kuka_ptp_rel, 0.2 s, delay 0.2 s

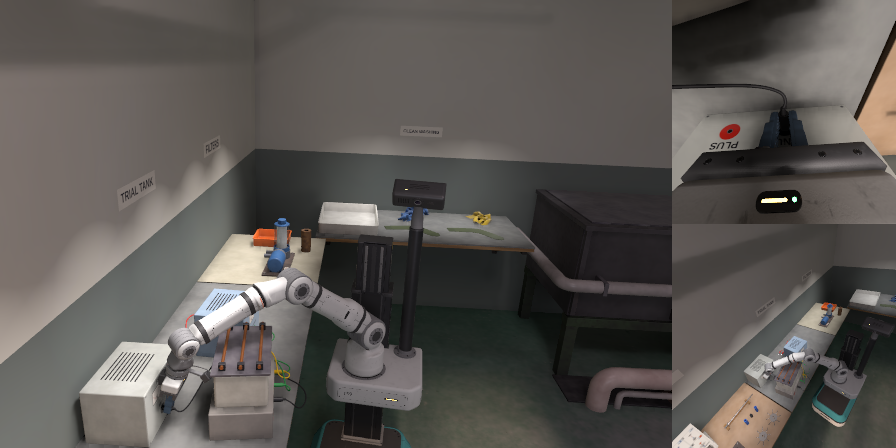R joints 45 46 64 -11 59 -137, 544 -531 54, 3 -25 -97, 99 12 0, 14. Torso joints 339. Base. Camera 1695 119 1048, -94 -14 -31, -16 99 4

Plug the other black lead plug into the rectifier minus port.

PTP_REL {A1 0.02, A2 0.04, A3 -0.06, A4 0.02, A5 0.02, A6 -0.03}
GRIP(28.6)
